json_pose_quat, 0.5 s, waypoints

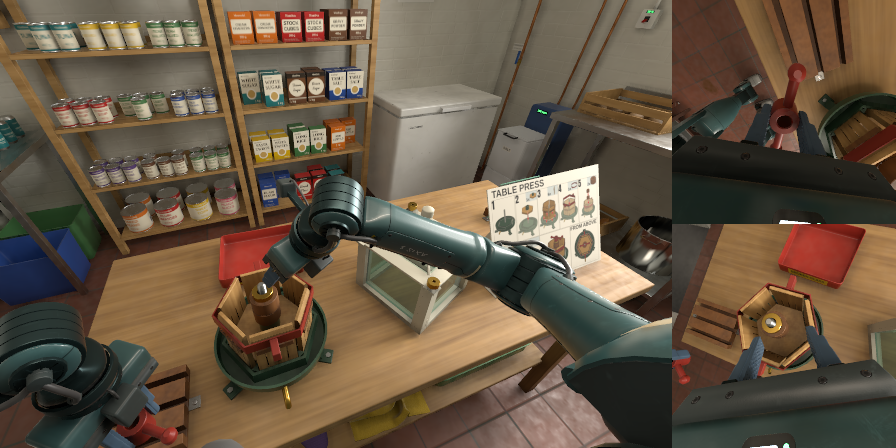R 469 -63 278, 45 31 -84, 52 -85 -3, 60. L 335 179 192, 1 0 -100, 83 -56 1, 35. Base. Head -20 38. Camera 111 -29 649, 74 -27 -61, -34 -94 0
{"right": {"position": [0.469, -0.063, 0.278], "rotation": [0.091, -0.924, -0.257, -0.268], "gripper": 0.060}, "left": {"position": [0.335, 0.179, 0.192], "rotation": [0.002, 0.883, 0.469, 0.003], "gripper": 0.035}, "base": [0.000, 0.000, 0.000], "head": [-0.348, 0.662]}

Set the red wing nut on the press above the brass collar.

{"right": {"position": [0.453, -0.149, 0.349], "rotation": [0.191, -0.827, -0.416, -0.325]}, "left": {"position": [0.398, 0.098, 0.287], "rotation": [0.001, 0.779, 0.626, 0.001], "gripper": 0.024}}
